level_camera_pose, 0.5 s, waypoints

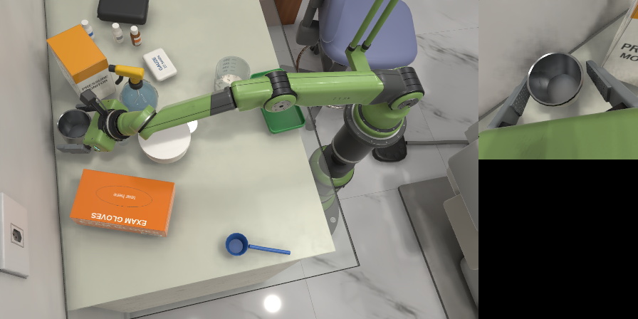R -290 888 427, -79 58 19, 24 0 97, 99. Camera 927, 10 92 38, 99 -11 0
R428722357421558519524500597099

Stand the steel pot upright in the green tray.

R427722357421558519524500597036
